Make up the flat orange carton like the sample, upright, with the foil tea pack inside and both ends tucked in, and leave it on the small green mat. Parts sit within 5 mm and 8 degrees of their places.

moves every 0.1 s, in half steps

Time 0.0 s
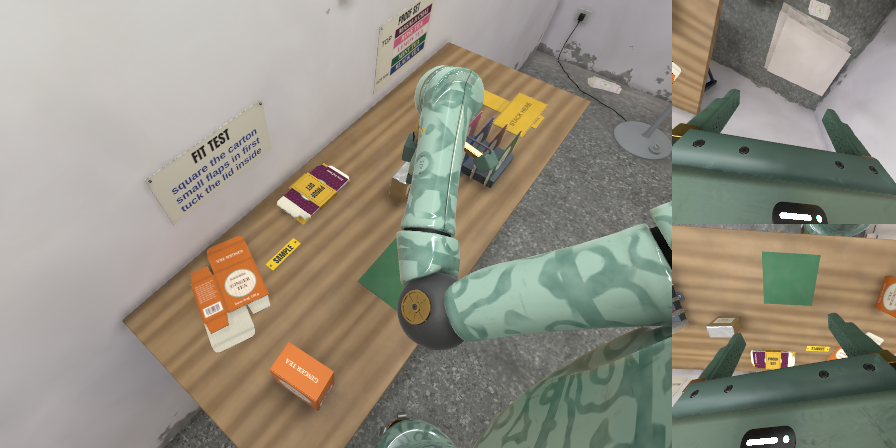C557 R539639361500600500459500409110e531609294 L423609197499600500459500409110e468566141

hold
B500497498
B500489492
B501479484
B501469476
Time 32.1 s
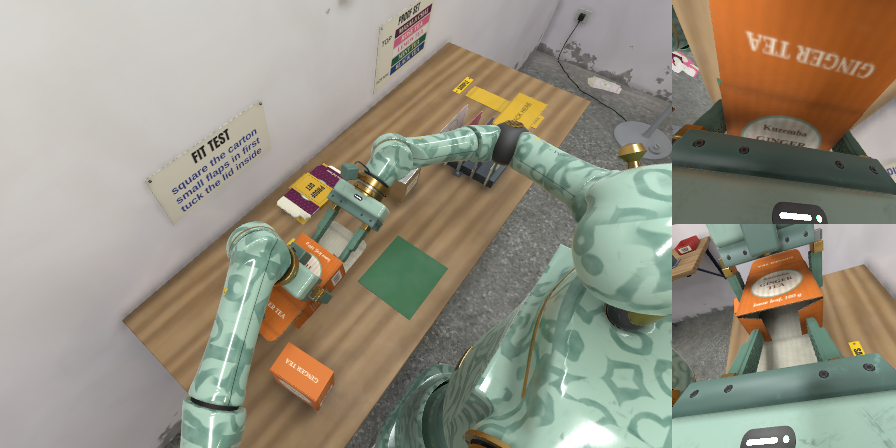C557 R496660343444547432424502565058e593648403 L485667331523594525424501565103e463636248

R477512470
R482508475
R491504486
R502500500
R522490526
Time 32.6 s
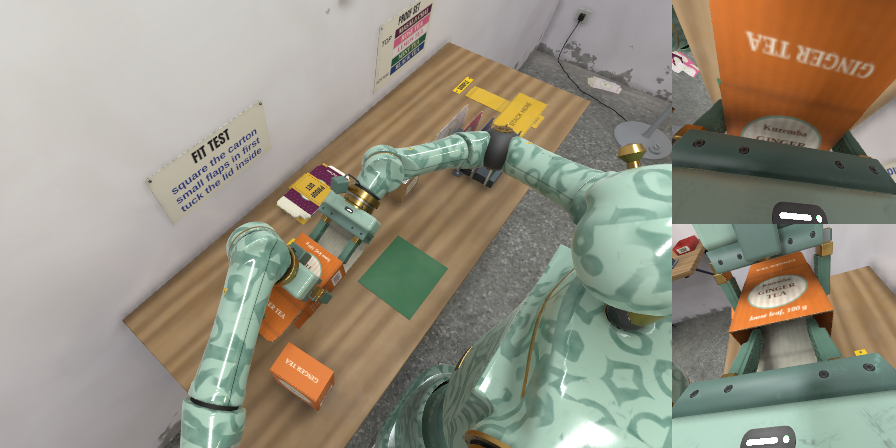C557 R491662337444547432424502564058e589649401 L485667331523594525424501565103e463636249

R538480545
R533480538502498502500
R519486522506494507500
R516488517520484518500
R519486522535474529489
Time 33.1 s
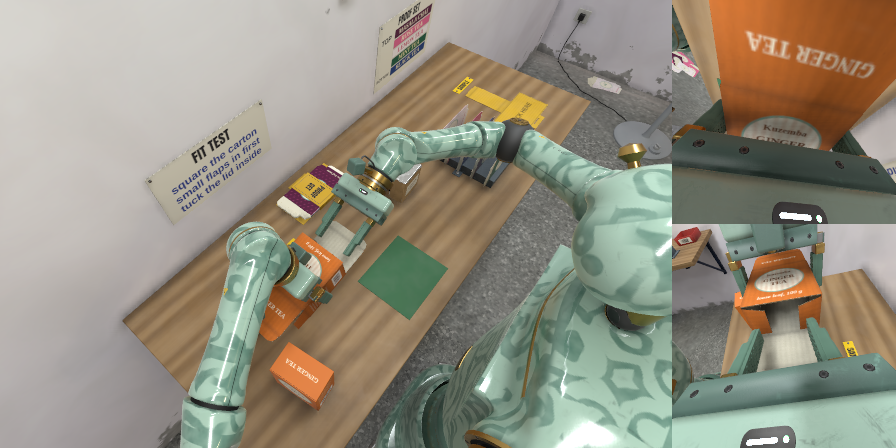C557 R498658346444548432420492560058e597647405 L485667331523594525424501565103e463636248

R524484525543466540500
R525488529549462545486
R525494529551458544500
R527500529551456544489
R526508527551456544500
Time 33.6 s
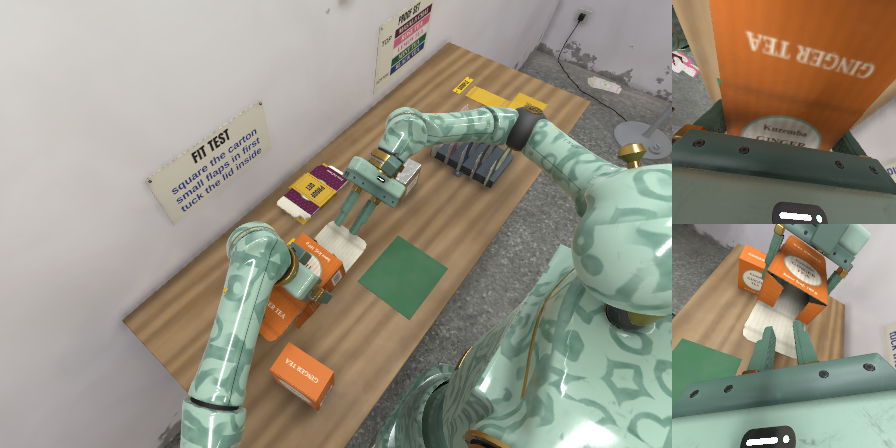C557 R505656354447556436420442516024e602641408 L485667332523594525424501565103e463636248

R524516525550454542500
R521524522548452541500
R518528519545454539500
R513524514538462533500
R508516510526472523500
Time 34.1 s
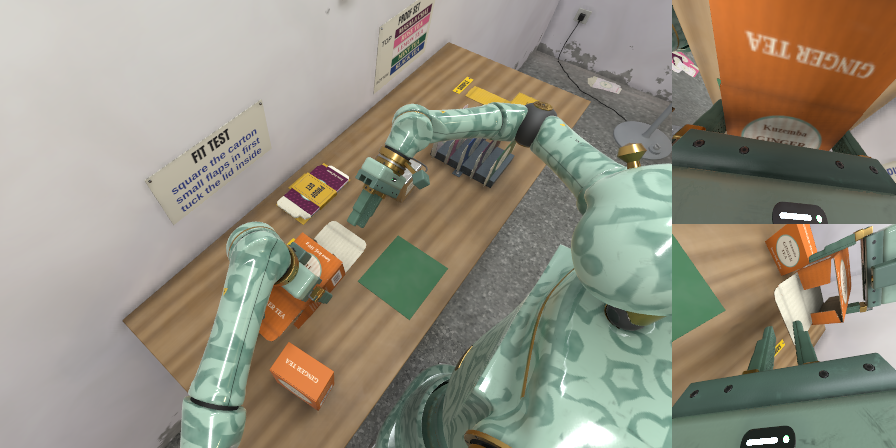C557 R510662359451563440451423459024e607640409 L485667332523594525424501565103e463636248

R505508505513486512500
hold
hold
hold
R486504483500500500490
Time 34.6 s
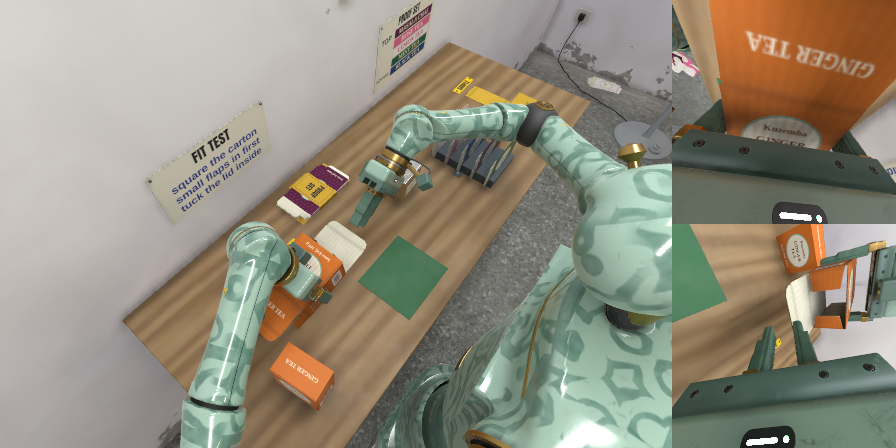C557 R510663360451564440458423452024e607640409 L485667332523594525424501565103e463636248

R470508468502500498489
R467510462
R472512465505500497500
R485516477517498486500
R494516489531498473500
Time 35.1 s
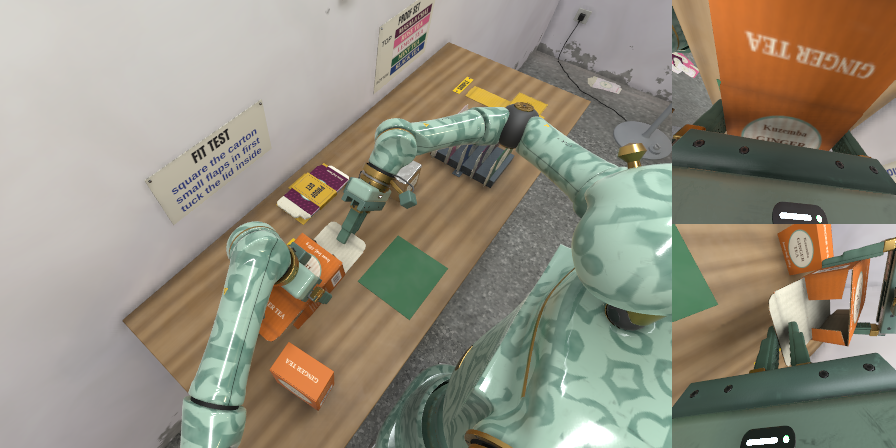C557 R504667352457573446452431445014e596639407 L485667331522594525424501565103e463636248

R499514494540500467497
R502512498543500464509
R504510501543498462500
R502508500543498462500
R500504498542498466500
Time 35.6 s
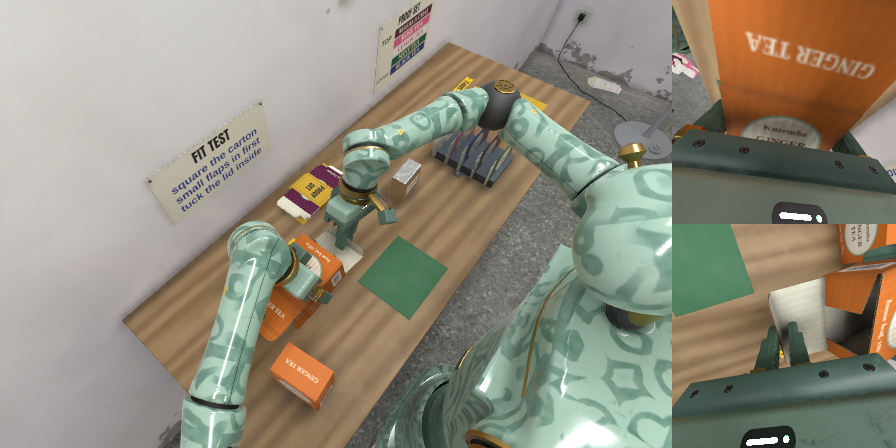C557 R504670352486597480437476426013e577620400 L485667331522594524424501565103e463635249

R502502498536498470500
R502500498522500481500
R502498500507500494511
R505494503493500506500
R508486508483500514500
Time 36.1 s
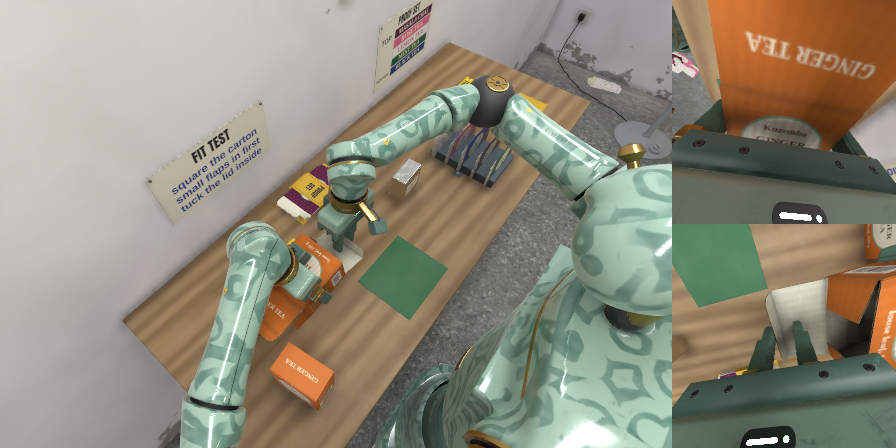C557 R504669353494599489436488424024e569612394 L485667331523594525424501565103e463636249

R513468514467500528500
R516456519453500539500
R524472527443502547500
R527502531438502552500
R519526520433502558500
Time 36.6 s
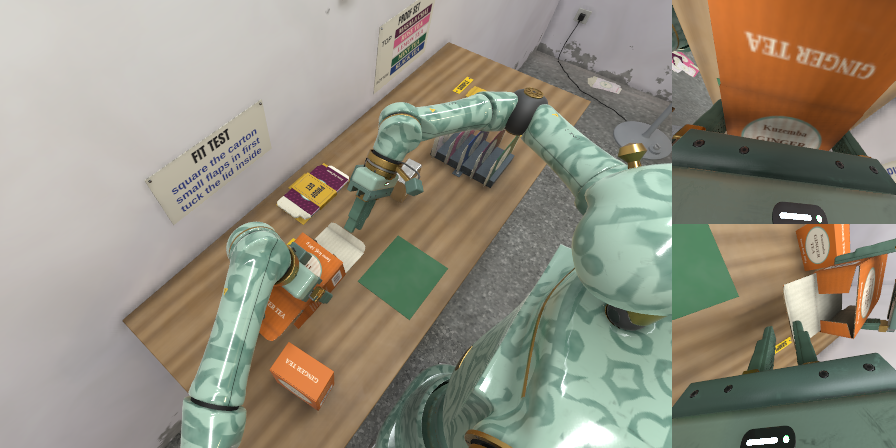C557 R509664358458574447452432444024e597631408 L485667332523594526424501565103e463636248

R508534507434502555500
R503524503457504536500
hold
R500500498497500503500
hold
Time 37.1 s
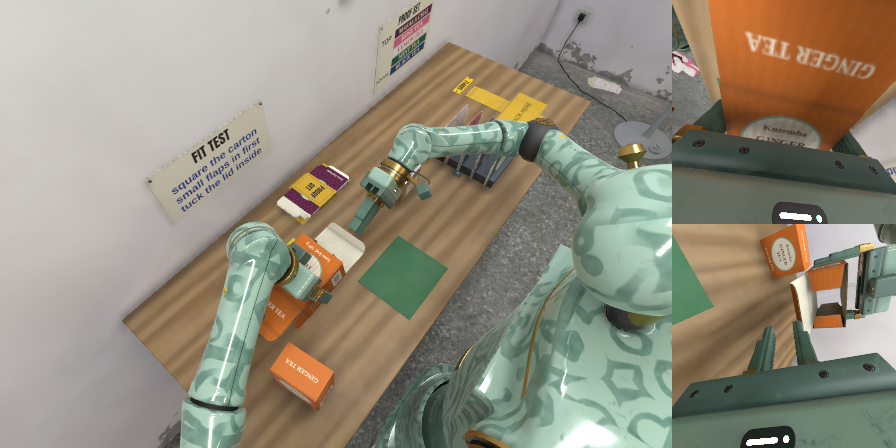C557 R509668359444547432468412465024e612649407 L485667331523594525424501565103e463636248

hold
R494498489479500517500
R486496481462500533500
R484498481471502525500
R484498481488502511500
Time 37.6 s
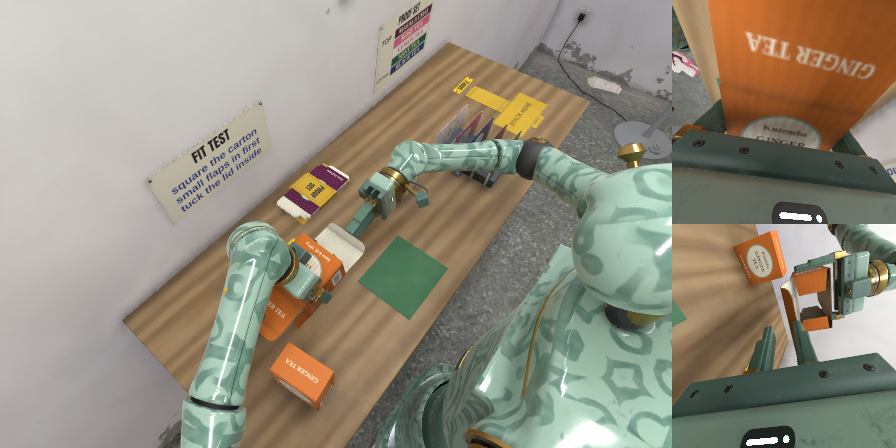C557 R507668356439525425482403482024e613659402 L485667332523594525424501565103e463636248

R483494479
R486490481502500498500
R488484484503500497500
R489478486505500497491
R486468483510500492500
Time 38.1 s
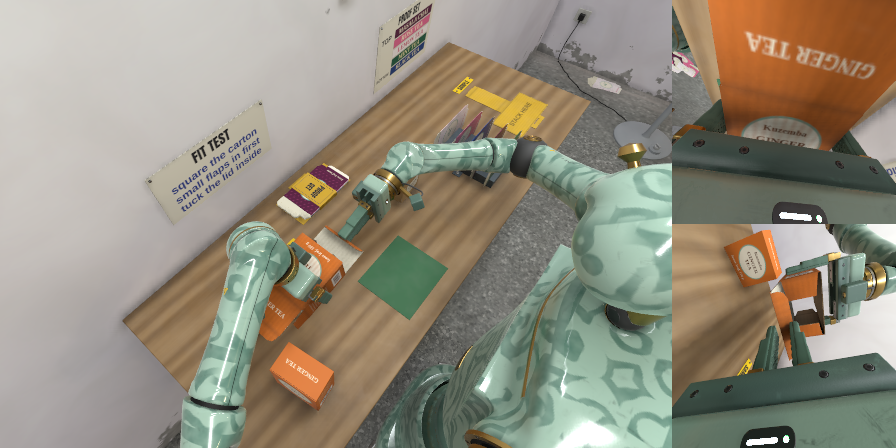C557 R503664352439528426481404480015e609658403 L485667331522594525424501565103e463636248

R484460481517500486500
R483460477519498484500
R483470477517500484497
R486484485512500491509
hold
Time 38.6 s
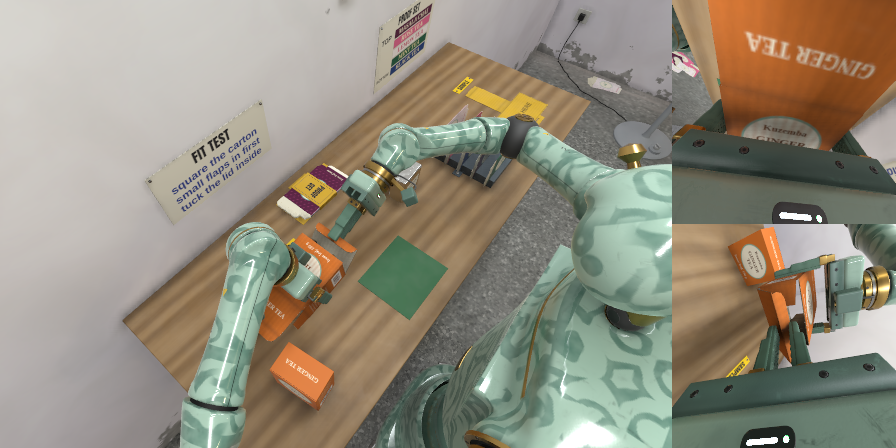C557 R499656347443545431470411467015e599645406 L485667331523594525424501565103e463636248

R500498498500500500500
hold
hold
hold
R491494488507500494500
R482490475514500489500
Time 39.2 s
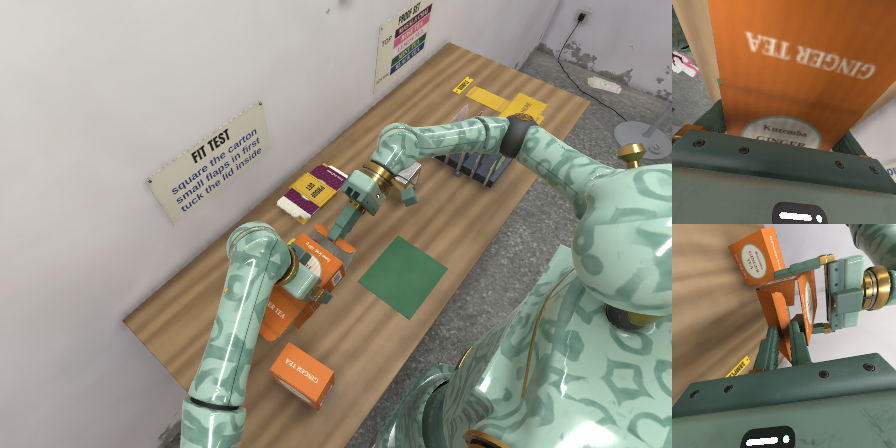C557 R498656346444547432469412465015e597644406 L485667332523594525424501565103e463636248

R482492475510498490500
R488496482
R494496489495500503500
R494494493490500510500
R497496495492500508500
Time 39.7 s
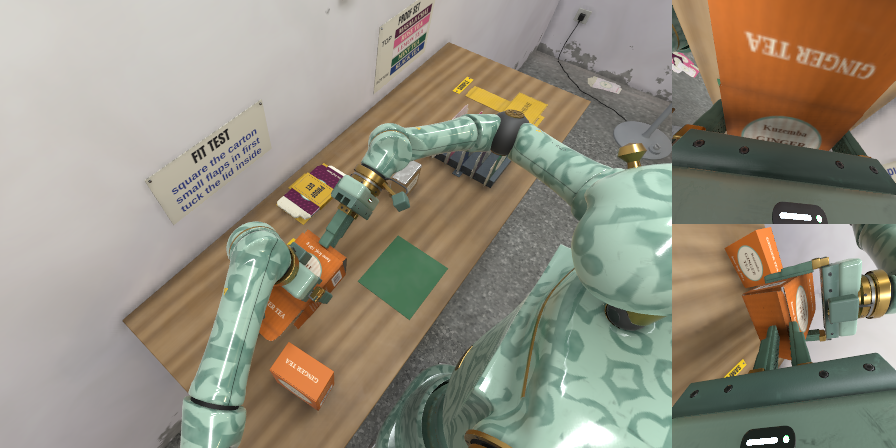C557 R495654342445548432468412464015e592642405 L485667332523594525424501565103e463636249

hold
hold
hold
R497498497497500505509
R494496493492500508518
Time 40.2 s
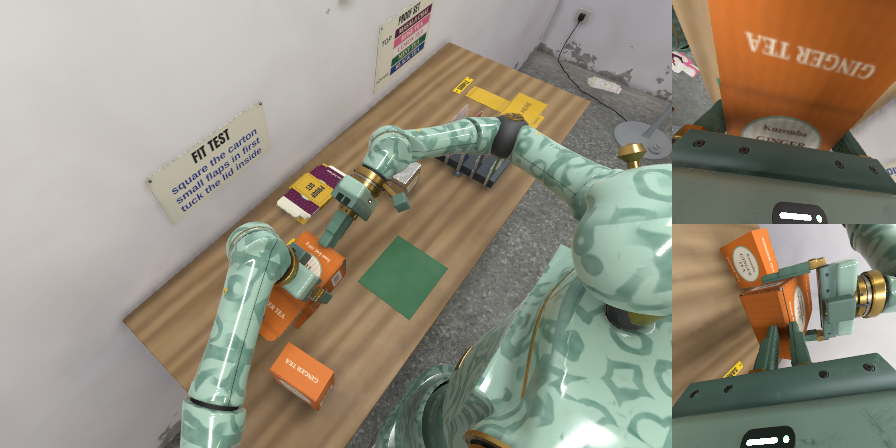C557 R495654342444545431470411466015e593644404 L485667331523594525424500565103e463636248

R489500486491500506500
R488502484495500503500
R491502486
R499500494498500502500
R512492510
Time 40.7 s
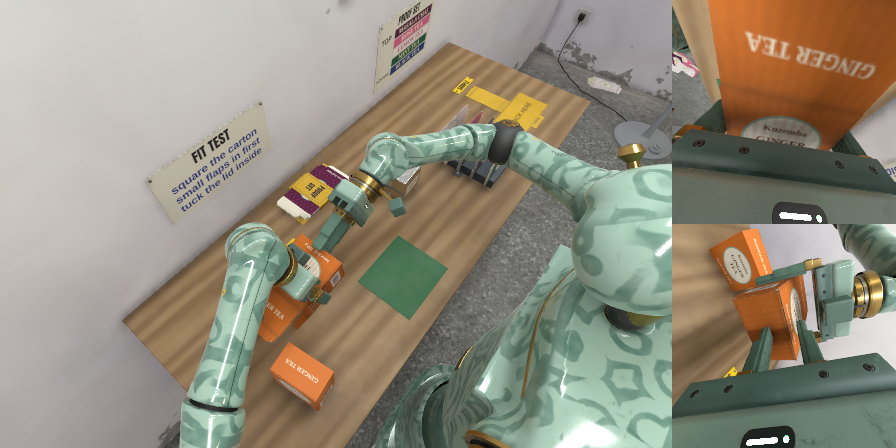C557 R493654340442540429472409470033e592647403 L485667331523594525424501565103e463636248

R524484525
R530478534503500497500
R530474534507500494500
R527470531507500494500
R525472529507500494500
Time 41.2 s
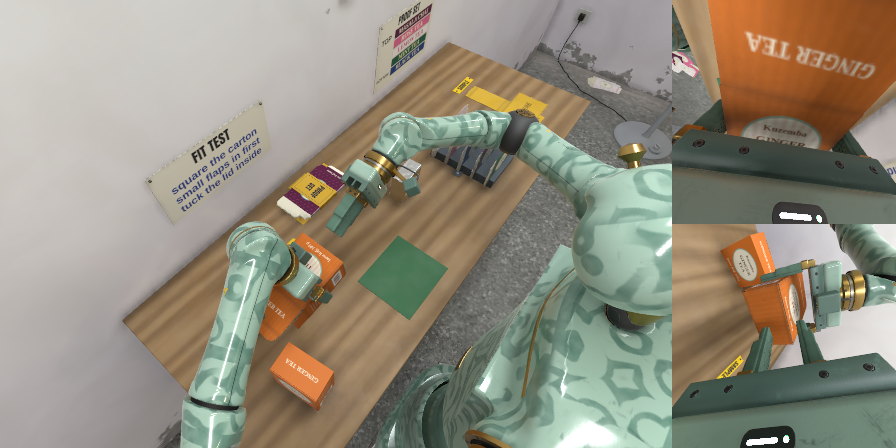C557 R499649348443544431470410467033e598642407 L485667332523594525424501565103e463636249

R516482517
hold
hold
hold
R508502510493508485506
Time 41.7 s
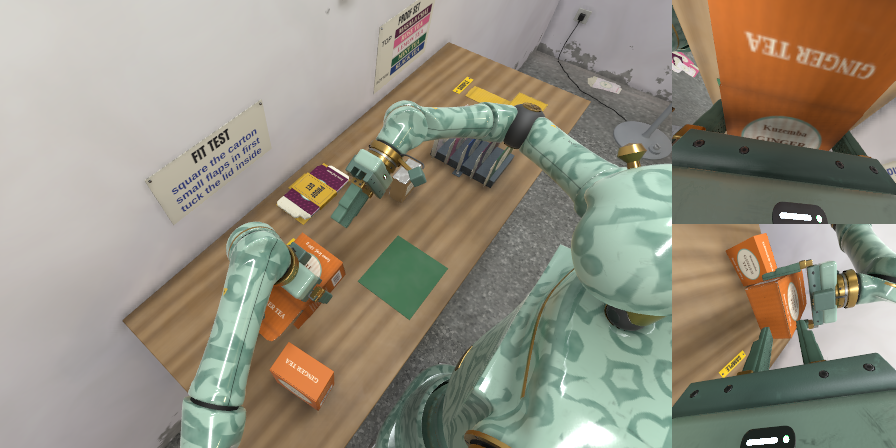C557 R501647350444546431469411466033e600640408 L485667332523594525424501565103e463636248

R517508523485520467511e516478507
R525512538476536444500
R533516546468548427506
R536518552465556422500
R536518554465560422505
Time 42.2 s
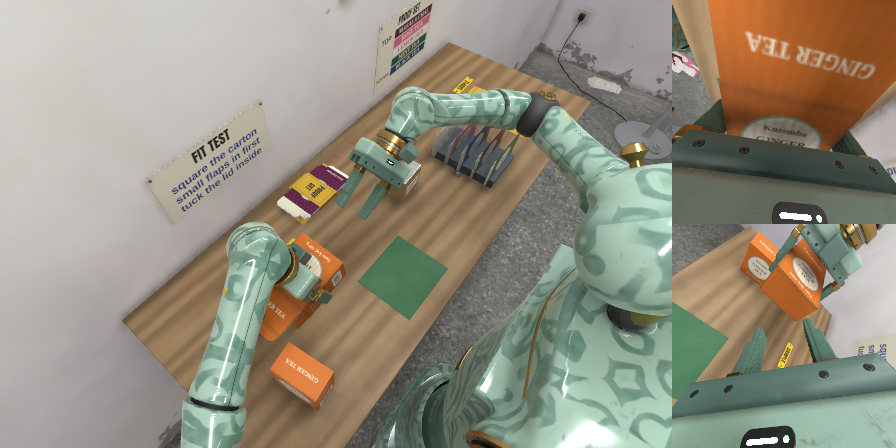C557 R508650360449559438422438505050e606633410 L485667332523594525424501565103e464636248

R536518554467564425500
R536518554470568427506
R536516554472572428500
R536516554474574430505
R536516554477578433500
